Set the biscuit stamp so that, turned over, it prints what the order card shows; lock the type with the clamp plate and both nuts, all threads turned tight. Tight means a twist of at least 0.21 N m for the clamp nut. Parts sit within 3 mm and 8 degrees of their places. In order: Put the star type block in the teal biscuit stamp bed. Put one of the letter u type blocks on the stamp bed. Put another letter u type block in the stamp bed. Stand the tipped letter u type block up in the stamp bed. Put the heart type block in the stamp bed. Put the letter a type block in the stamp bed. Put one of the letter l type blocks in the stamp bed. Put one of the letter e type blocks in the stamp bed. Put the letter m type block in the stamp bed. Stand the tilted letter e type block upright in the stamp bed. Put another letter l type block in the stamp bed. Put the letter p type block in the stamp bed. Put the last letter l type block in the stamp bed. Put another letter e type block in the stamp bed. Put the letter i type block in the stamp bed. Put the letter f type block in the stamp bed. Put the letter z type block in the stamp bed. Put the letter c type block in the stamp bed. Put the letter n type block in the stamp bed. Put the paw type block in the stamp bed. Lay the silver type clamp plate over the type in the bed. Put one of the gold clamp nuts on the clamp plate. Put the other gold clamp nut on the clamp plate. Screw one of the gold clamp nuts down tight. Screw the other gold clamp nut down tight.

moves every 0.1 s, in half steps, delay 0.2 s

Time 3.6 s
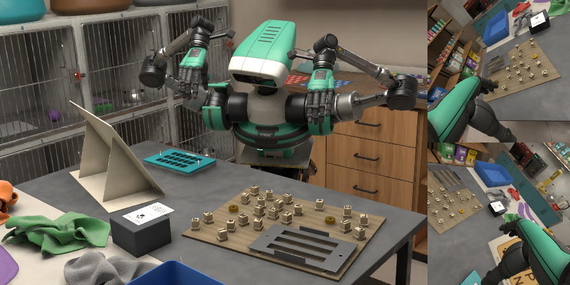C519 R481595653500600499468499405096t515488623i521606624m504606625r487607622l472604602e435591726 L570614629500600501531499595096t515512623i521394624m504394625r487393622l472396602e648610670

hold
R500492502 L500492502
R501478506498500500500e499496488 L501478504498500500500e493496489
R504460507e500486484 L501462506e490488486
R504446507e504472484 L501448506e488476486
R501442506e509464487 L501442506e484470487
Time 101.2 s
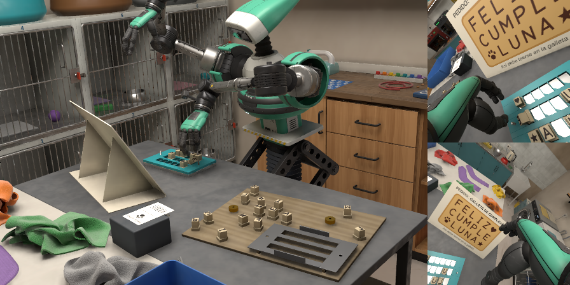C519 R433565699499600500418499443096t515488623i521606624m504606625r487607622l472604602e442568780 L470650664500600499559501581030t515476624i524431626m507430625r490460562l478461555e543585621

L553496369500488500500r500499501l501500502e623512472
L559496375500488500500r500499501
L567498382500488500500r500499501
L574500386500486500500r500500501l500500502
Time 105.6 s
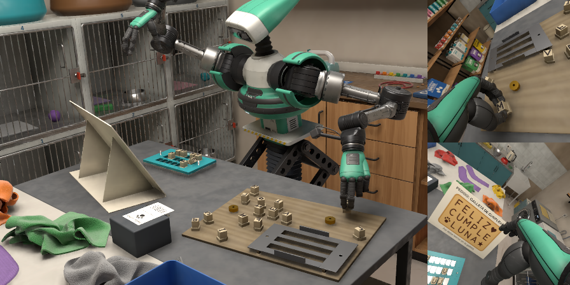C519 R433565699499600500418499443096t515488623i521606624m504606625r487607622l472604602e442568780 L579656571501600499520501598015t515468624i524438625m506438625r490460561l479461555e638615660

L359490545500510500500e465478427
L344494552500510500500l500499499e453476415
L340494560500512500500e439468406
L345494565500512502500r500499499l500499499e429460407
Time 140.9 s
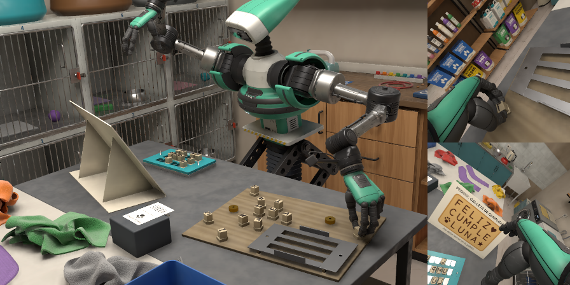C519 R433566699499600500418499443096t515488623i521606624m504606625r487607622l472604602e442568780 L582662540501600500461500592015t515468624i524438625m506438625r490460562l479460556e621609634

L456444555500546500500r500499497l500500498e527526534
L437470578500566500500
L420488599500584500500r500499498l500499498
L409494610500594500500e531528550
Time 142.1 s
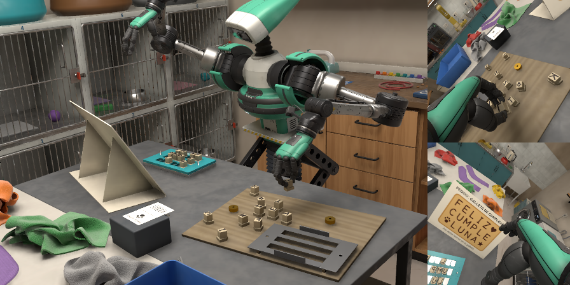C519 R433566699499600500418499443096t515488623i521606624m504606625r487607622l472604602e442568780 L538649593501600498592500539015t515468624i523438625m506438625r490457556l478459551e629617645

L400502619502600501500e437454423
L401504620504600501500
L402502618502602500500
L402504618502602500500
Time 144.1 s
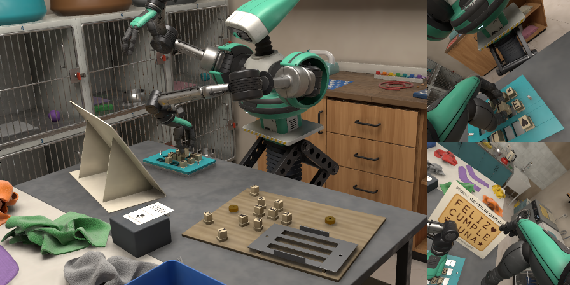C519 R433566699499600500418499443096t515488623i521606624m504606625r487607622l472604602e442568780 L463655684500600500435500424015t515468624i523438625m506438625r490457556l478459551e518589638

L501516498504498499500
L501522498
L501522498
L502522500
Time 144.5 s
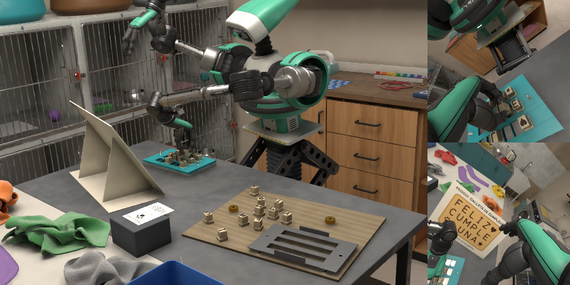C519 R433566699499600500418499443096t515488623i521606624m504606625r487607622l472604602e442568780 L463657684500600501436501423015t515468624i523439625m506438625r490457556l478459551e518591637

L500518500
hold
hold
hold
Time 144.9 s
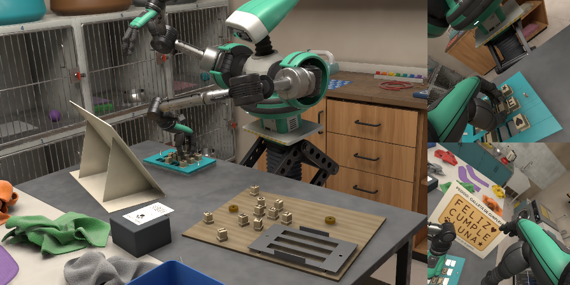C519 R433566699499600500418499443096t515488623i521606624m504606625r487607622l472604602e442568780 L463661684500600501436501424015t515468624i523438625m506438625r490457556l478459551e518593637

L500502500t501489497i499506499m500506498
Lt500496499i500502499m500502499
Lt500501500i500499500m500499500
L500502500500502500500t500501500m500498500
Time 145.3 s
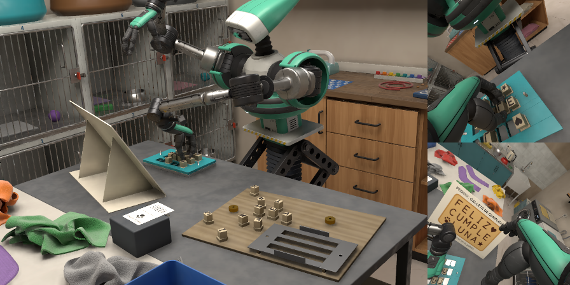C519 R433566699499600500418499443096t515488623i521606624m504606625r487607622l472604602e442568780 L463661684500600501436501423016t515469624i523438625m507438625r490457556l478459551e518594637

Lt500501500i500498500m500497500
L502496500500498500500t500502500i500497500m500497500
L502484500i500498500m500497501e505486497
L504468499m500496501e507478496
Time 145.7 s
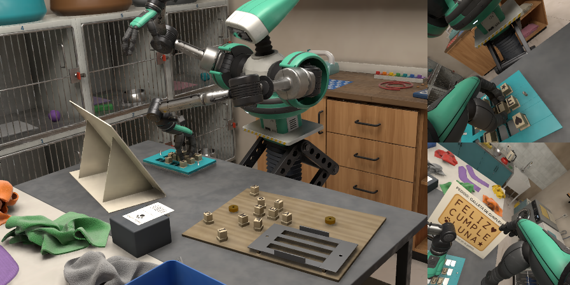C519 R433566699499600500418499443096t515488623i521606624m504606625r487607622l472604602e442568780 L463661684500600502436501424020t515471624i524436625m506437624r490457556l478459551e518594637

L511452485500494500500t500503500i500497500m500495500r500502504l500500502e521472484
L522446465500486500500t500504500i500496500m500496500l500501503e541470467
L539458436500474500500r500502507l501502506e570476445
L556476411500462500500e596484432
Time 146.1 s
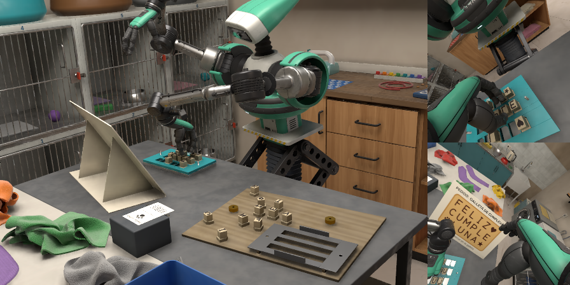C519 R433566699499600500418499443096t515488623i521606624m504606625r487607622l472604602e442568780 L465653681500600501440501420027t515474624i524433625m506431625r490459559l478459553e522588634

L570490387500452500500l500500503e624488427
L579494374500446500500r500500502l500500502e640498433
L584498367500444498500r500500502l500500502e645508446
L583496365500442498500e643510463
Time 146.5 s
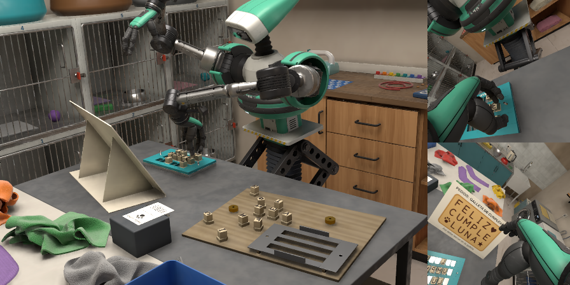C519 R433566699499600500418499443096t515488623i521606624m504606625r487607622l472604602e442568780 L478650660499600501467501406030t515476624i524431625m506430625r490459563l478460557e546586620

L584498367500442498500r500500502e643512480
L584500367500444500500e634522492
L585502367500444498500e623522504
L585506365500444498500e604526510
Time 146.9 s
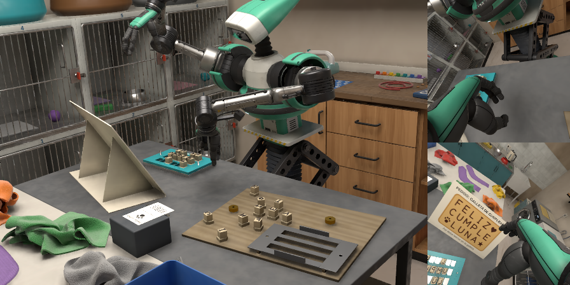C519 R433565699499600500418499443096t515488623i521606624m504606625r487607622l472604602e442568780 L495649633499600501506501400030t515476624i524431625m506430625r490459566l478461559e574589614

L583504365500442498500e591524516
L581508366498442499500
L583508365498444499500
L584510367500444498500
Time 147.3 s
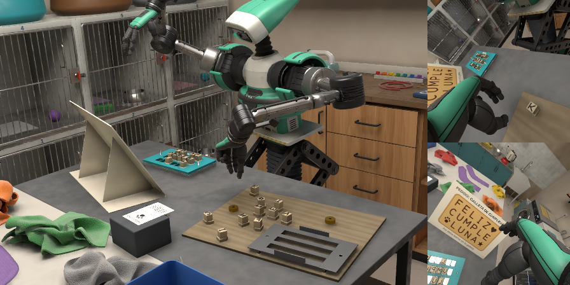C519 R433566699499600500418499443096t515488623i521606624m504606625r487607622l472604602e442568780 L512651606499600501545501411030t515476624i524431625m506430625r490459566l478461559e594594617

L576512377500448498500
L567514390500454498500
L550516415498464499500
L535516442498476499500
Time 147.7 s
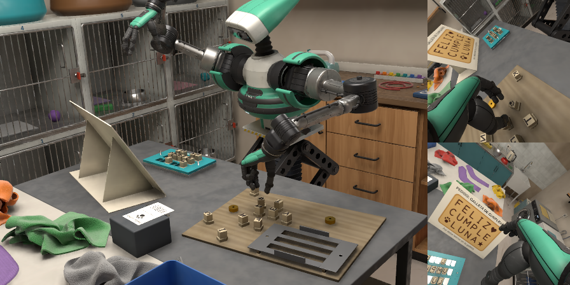C519 R433566699499600500418499443096t515488623i521606624m504606625r487607622l472604602e442568780 L528653581500600501574501433030t515476624i524431625m506430625r490459566l478461559e601598620

L517510471498488499500
L503504489498496500500
hold
hold
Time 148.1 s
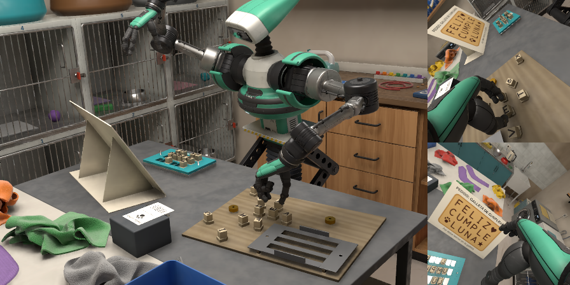C519 R433566699499600500418499443096t515488623i521606624m504606625r487607622l472604602e442568780 L532656573500600500582500442030t515476624i524431625m506430625r490459566l478461559e601598620

hold
L500498500
L500500500
L496516501
L494534501500502498500t500499500i500501500m500501500
L496540501t501496499m500502499r500500499
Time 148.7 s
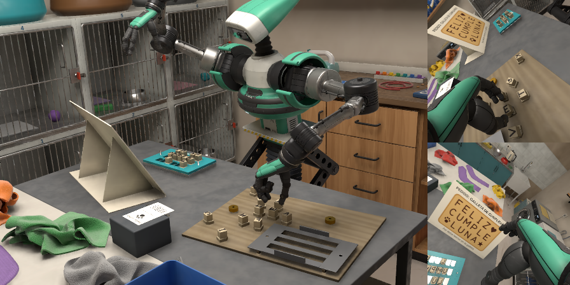C519 R433566699499600500418499443096t515488623i521606624m504606625r487607622l472604602e442568780 L532656573500600500581500442030t515476624i524431625m506430625r490459566l478461559e601598620

L498534499t500499500m500502500r500501500
L500518500t500494500i500506500m500507500
L500506500t500493501i500508501m500507501
Lt501496500i500502500m500501500r500500499
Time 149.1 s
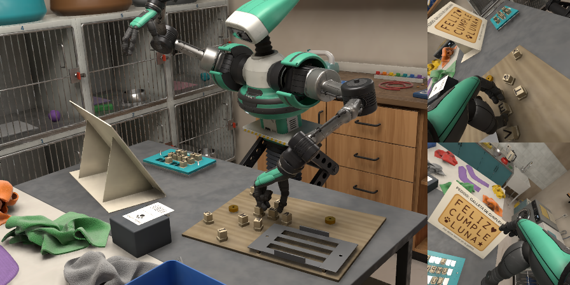C519 R433566699499600500418499443096t515488623i521606624m504606625r487607622l472604602e442568780 L531663573501600500581500441027t515474624i524432625m507433625r490460566l478461559e599599619

Lt501489497i499505498m500504498r500500497l501500498
Lt502484494i499507497m499507496
L500498500t501486495r500500497l501500497
L500484502t501487496m499508497r500500497
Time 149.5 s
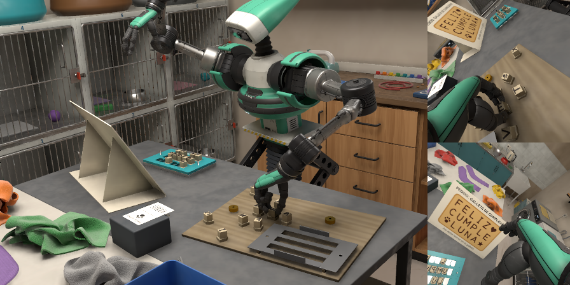C519 R433566699499600500418499443096t515488623i521606624m504606625r487607622l472604602e442568780 L531664573501600500581499441016t515468624i523437625m507437625r490460564l479461558e599599619

L499466504500502500500r500500497l500500498
L489442515500506500500r500500497l500500498
L475430531500514500500m500507498r500500497l500499498e504486501
L455442559500524500500e495484497
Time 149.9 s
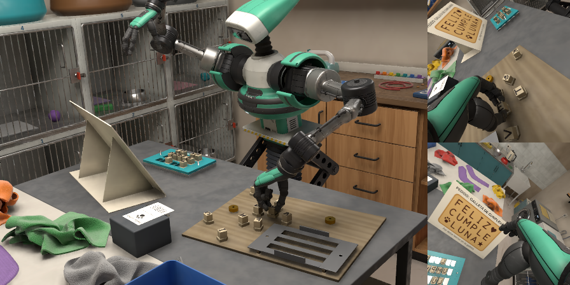C519 R433566699499600500418499443096t515488623i521606624m504606625r487607622l472604602e442568780 L531659573501600500580499441015t515468623i524437625m506438624r491460561l479460555e600599619

L437468582500534500500t500487496r500499498l500499498e486484493
L420488605502542500500e470484489
L409492618502548500500e453482485
L404494626500550500500r499499499l500499498e437478481
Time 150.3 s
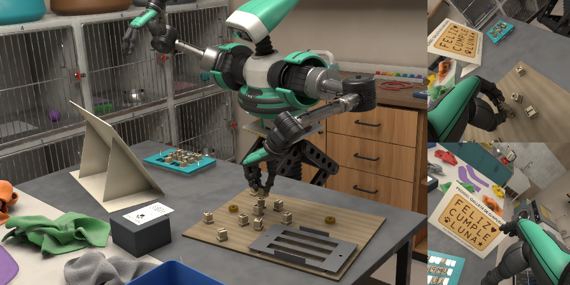C519 R433566699499600500418499443096t515488623i521606624m504606625r487607622l472604602e442568780 L521650586500600499568499427015t515468623i524437625m506438625r491460558l479459553e597595618

L405496628500552500500e423476483
L404498626502552500500e407476485
L404498626502550501500r500499499e396476490
L404500626502550501500e388476498
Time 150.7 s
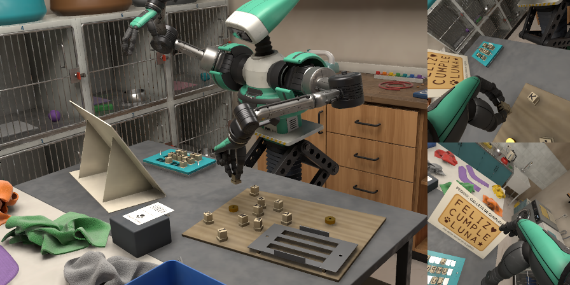C519 R433566699499600500418499443096t515488623i521606624m504606625r487607622l472604602e442568780 L502649611501600499538499408015t515468623i524437625m506438625r490459557l478458551e582591615

L404500626500550502500
L404502626500550500500r500498499
L404502626500550500500e358496532
L404504626502552501500e354496550
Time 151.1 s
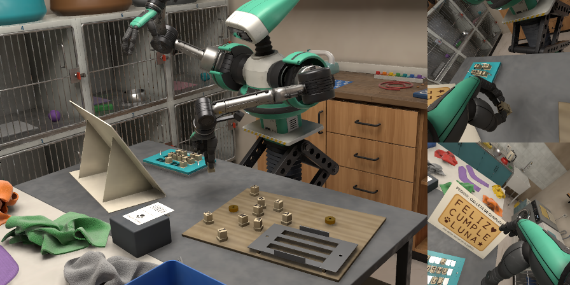C519 R433566699499600500418499443096t515488623i521606624m504606625r487607622l472604602e442568780 L485649633501600500508500400015t515468623i524437625m506438625r490458556l478458551e564587615

L404506626502552501500e356502568
L404506626500550502500e357510586
L406508625500550502500e367532600
L413512617500546502500e377542614
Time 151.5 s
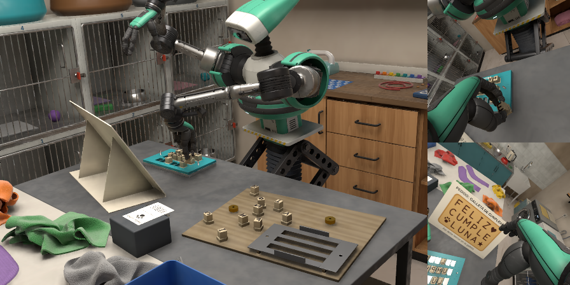C519 R433565699499600500418499443096t515488623i521606624m504606625r487607622l472604602e442567780 L463650662501600500468501405015t515468623i524437625m506438625r490457555l478458551e528587629

L421514603500542502500e398542623
L440514579499532502500e424534613
L461514556498522500500e451534589
L480510528498510500500
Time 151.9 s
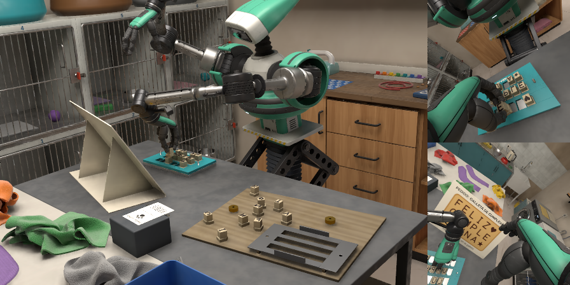C519 R433566699499600500418499443096t515488623i521606624m504606625r487607622l472604602e442568780 L446652684501600501441501420015t515468623i524437625m506438625r490457555l478458551e507596653

hold
hold
L501498498500500502500
hold
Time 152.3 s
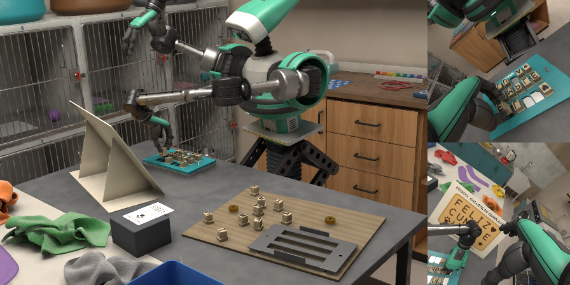C519 R433566699499600500418499443096t515488623i521606624m504606625r487607622l472604602e442568780 L443654689501600500435500424015t515468623i524437625m506438625r490457556l478458551e504598660

hold
L500510500504502499500
L500520498510504498500
L500526498508504498500
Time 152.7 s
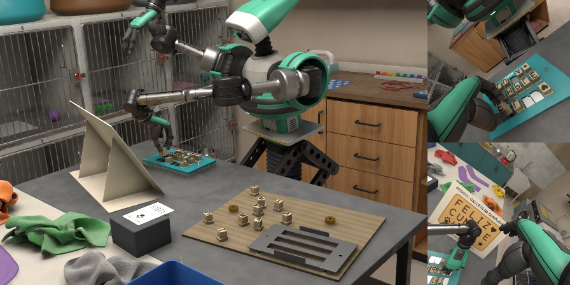C519 R433566699499600500418499443096t515488623i521606624m504606625r487607622l472604602e442568780 L443654689500600500435500424015t515468623i524437625m506438625r490457555l478458551e504599659

L500524498m500508496e498524507
L500522500
L500518500
L500510500
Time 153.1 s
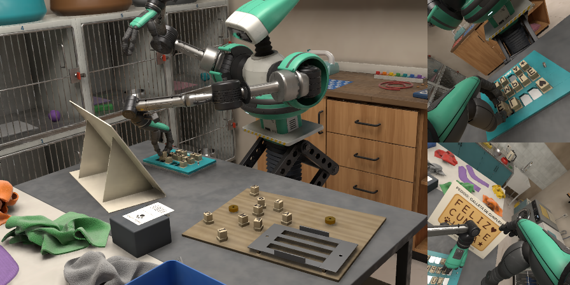C519 R433566699499600500418499443096t515488623i521606624m504606625r487607622l472604602e442568780 L443659689501600504434504425015t515468623i524437625m506438625r490457556l478458551e503604661

hold
hold
hold
Lt500493498i499503499m500504498
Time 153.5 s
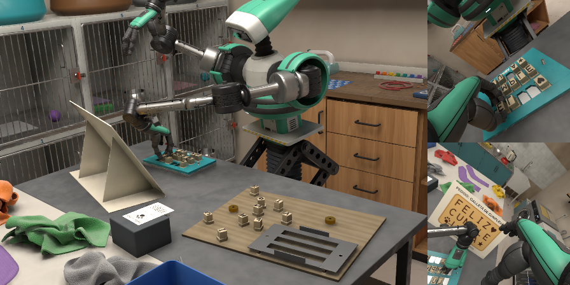C519 R433566699499600500418499443096t515488623i521606624m504606625r487607622l472604602e442568780 L443661689501600504434504425015t515468624i524438625m507438624r490457556l478458551e503604661

L500500500t501500500i500501500m500501500
L500502500500502500500t500501500i500499500m500499500
Lt500501500i500498500m500498500
L500500502t500501500i500498500m500498500
L500494502500498500500
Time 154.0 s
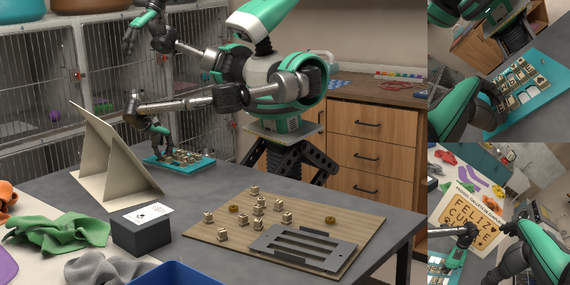C519 R433566699499600500418499443096t515488623i521606624m504606625r487607622l472604602e442568780 L442661689501600504433504426018t515470624i524436625m507437625r490457556l478458551e503604662

L502482501m500498500
L503468497500498500500t500502500i500499500m500497500
L508452483500492500500t500504500i500496500m500496500r500502504l500502504
L513446464500480500500t500505500m500496500l500501503
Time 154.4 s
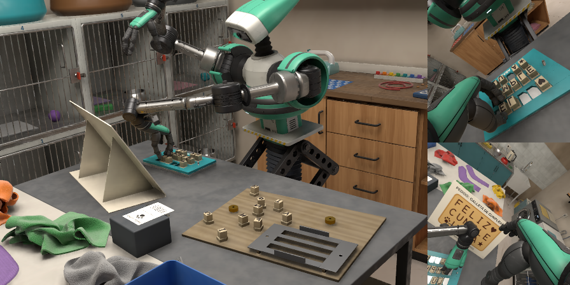C519 R433566699499600500418499443096t515488623i521606624m504606625r487607622l472604602e442568780 L443658689501600504434504425021t515471624i524435625m507435624r490457555l478458551e503603660

L524460434500464500500m500497501r500502507l501502506
L536478406500450500500r500501504l500501503e574484386
L546490381500438500500i500499501r500500504l500500502e599486378
L551492369500430500500r500500502l500500502e617490383
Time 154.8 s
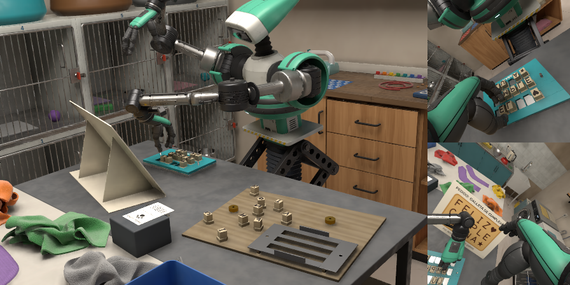C519 R433566699499600500418499443096t515488623i521606624m504606625r487607622l472604602e442568780 L447651677500600504452503412030t515475624i524431625m507430625r490459562l479461556e512599644

L554494364500426500500r500500502e627494399
L555496362500424500500r500500502e623496417
L553496360500424498500l500500502e624494437
L555500362500424498500r500501501e616498452
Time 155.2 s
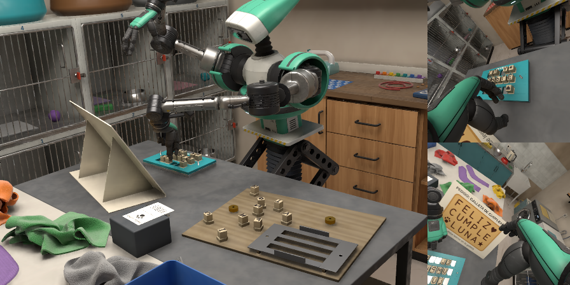C519 R433565699499600500418499443096t515488623i521606624m504606625r487607622l472604602e442568780 L457649650498600503500503400031t515476624i524430626m507430625r490459565l478461558e537597623

L553500362500424498500l501500501e611498465
L553502362500426498500e604498477
L553502362500426500500e595500486
L553500362498426500500e587498492
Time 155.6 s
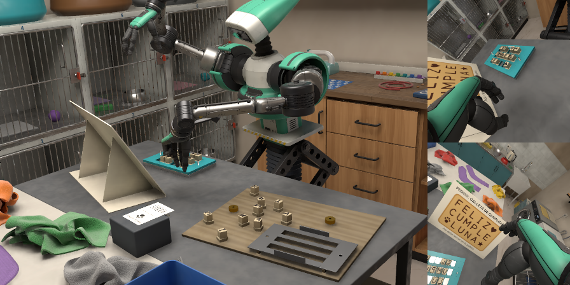C519 R433566699499600500418499443096t515488623i521606624m504606625r487607622l472604602e442568780 L467650626498600502546503411031t515476624i524430626m507430625r490460566l479461559e554597616

L553504362500424498500e571500496
L551504363500424498500e562502501
L551506363500426498500e548500502
L551508363500426498500e536498503
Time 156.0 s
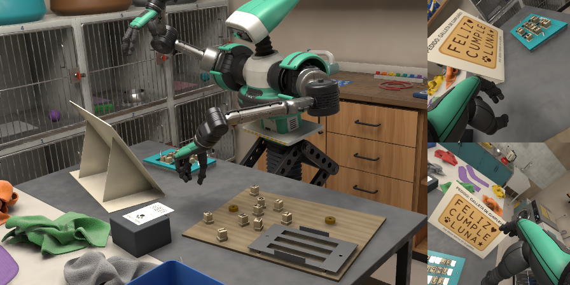C519 R433566699499600500418499443096t515488623i521606624m504606625r487607622l472604602e442568780 L479650595498600501588502452031t515476624i524430626m507430625r490460566l479461559e574597614

L551508363500424498500
L552510365500426498500
L548512374500432498500
L541514386498438499500
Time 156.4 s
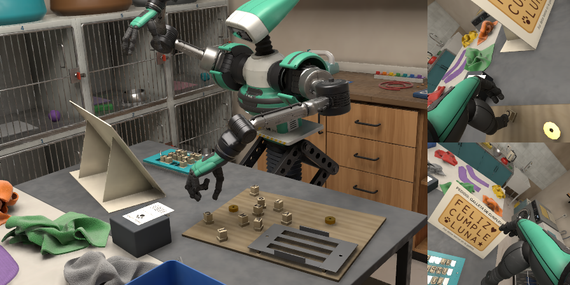C519 R433566699499600500418499443096t515488623i521606624m504606625r487607622l472604602e442568780 L489652567499600501600501502031t515476624i524430626m507430625r490460566l479461559e580597614

L531516413498452499500
L522516441498468499500
L509510471500484498500e487496499
hold
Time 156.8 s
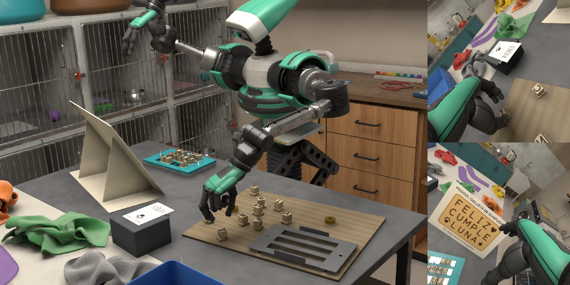C519 R433566699499600500418499443096t515488623i521606624m504606625r487607622l472604602e442568780 L496655548500600500593500536031t515476624i524430626m507430625r490460566l479461559e578598614

L498498499
L498498500498500500500
hold
hold
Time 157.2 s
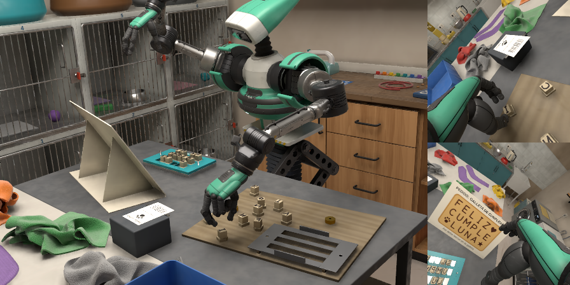C519 R433566699499600500418499443096t515488623i521606624m504606625r487607622l472604602e442568780 L497656547500600500592500539031t515476624i524430626m507430625r490460566l479461559e577597614

hold
L500520498
L501538496t500499501i500501500m500501500
L501546498t500498500i500503499m500502499
L500534498t500499500i500504499m500502500
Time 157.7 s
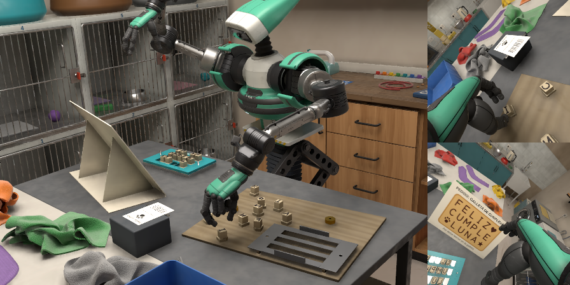C519 R433566699499600500418499443096t515488623i521606624m504606625r487607622l472604602e442568780 L497658546500600500592500539031t515476624i524430626m507430625r490460566l479461559e576599614

L500518500t500494500i500506500m500507500
Lt500490500m500510500
Lt500491500i500504500m500505500
Lt500499500i500506500m500502500
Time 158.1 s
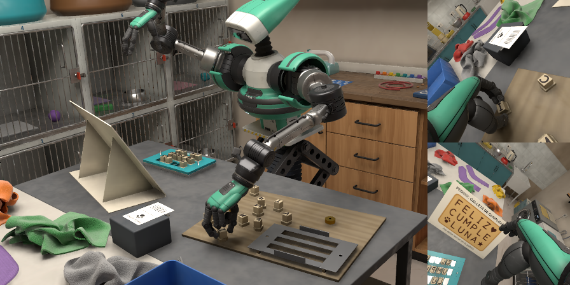C519 R433566699499600500418499443096t515488623i521606624m504606625r487607622l472604602e442568780 L497664546500600500592500539022t515472624i524435625m507435625r490460566l479461559e576601614

L500500500t500496498i500504499m499503498
Lt501489496i499506498m499507497r500500497l500500497
Lt502482494i498507497m499508496
L500496500m500507497r500500497
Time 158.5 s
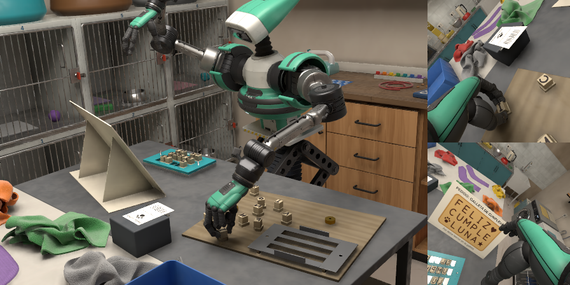C519 R433566699499600500418499443096t515488623i521606624m504606625r487607622l472604602e442568780 L497664546500600500592500539017t515470624i524439626m506438625r490460566l479461559e576601614

L500484500i499508497m500508497r500500497l501500498
L499466504r500500497l501499498
L496442517500498500500r500500497l501499498
L491426537500496500500i499508498r500500497l500500498
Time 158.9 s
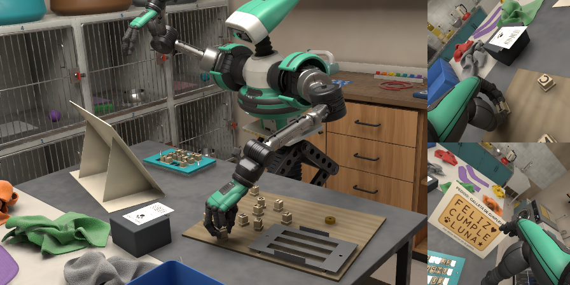C519 R433566699499600500418499443096t515488623i521606624m504606625r487607622l472604602e442568780 L496662546500600500592500539015t515469624i523438625m507439625r490460562l479461556e576600614

L479440570500494500500e541468506
L469468597500492498500r499499498l500500498
L459488622500488498500
L457494637502486500500
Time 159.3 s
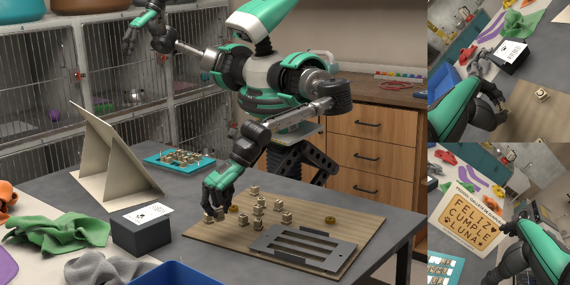C519 R433565699499600500418499443096t515488623i521606624m504606625r487607622l472604602e442568780 L494651556500600500591500542015t515469624i524439625m507439625r491460559l479460553e584594615

L453494646502486501500r500499499l500499499
L451496647502486500500
L451496647502486500500e478482495
L451498647502486500500r500499499l500499499
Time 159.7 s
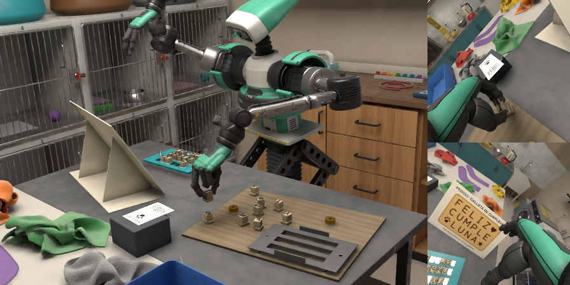C519 R433566699499600500418499443096t515488623i521606624m504606625r487607622l472604602e442568780 L485649583500600499586500550015t515469624i524439625m507439625r490459557l479459552e588594616

L453500646502486500500
L453502646502486500500
L453502646502484500500r500499499e411474498
L453504646502484500500e392468507
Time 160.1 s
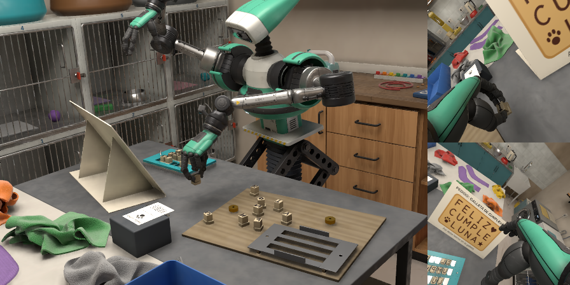C519 R433566699499600500418499443096t515488623i521606624m504606625r487607622l472604602e442568780 L475649612500600500581500558015t515469624i524439625m507439625r490458556l478458551e577590614

L453504646500486500500e378472517
L453506646502486500500e373480527
L453510646502486500500e364488541
L452508642502486500500e366488555
